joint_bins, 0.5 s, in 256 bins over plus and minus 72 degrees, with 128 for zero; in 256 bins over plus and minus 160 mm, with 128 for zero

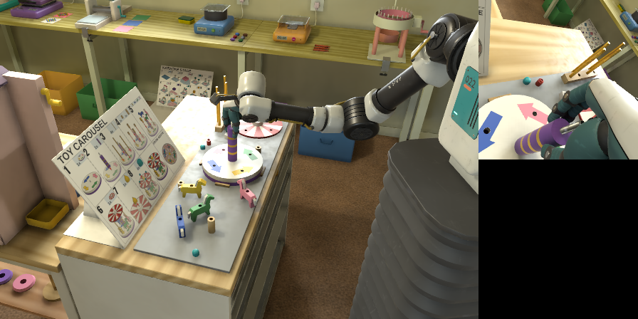R joints 16 29 86 -6 -89 68, 458 -515 950, 1 0 -100, 29 -96 0, 24, tips 16 25 124, 24 64 125, 6 64 126, -10 43 56, -22 42 51. Torso joints 449. Base. Camera 559 623 1652, -9 -81 -58, -99 11 0

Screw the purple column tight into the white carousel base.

168 116 70 112 94 204 25 127 129 128 128 128 128 128 128 128 128 128 128 128 128 128 128 128 128 128
